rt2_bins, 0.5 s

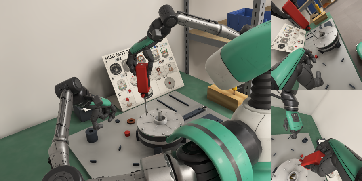R 501 53 337, 2 -3 -100, 76 64 -1, 36, tips 16 21 124, 21 71 125, 4 72 125, -13 70 122, -28 83 110. L 485 236 191, -1 0 -100, -31 95 0, 16, tips 17 -25 106, 17 -69 108, 6 -44 74, -10 -40 66, -21 -39 60. Base. Camera -269 554 742, 76 -46 -46, -56 -83 -9

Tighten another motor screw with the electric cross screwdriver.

0 160 128 116 128 127 100 201 128 128 128 128 128 128 128 128 128 128 128 128 128 128 128 128 128 128 128 128 128 213 128 128 128 128 128 128 128 128 128 128 128 128 128 128 128 128 128 128
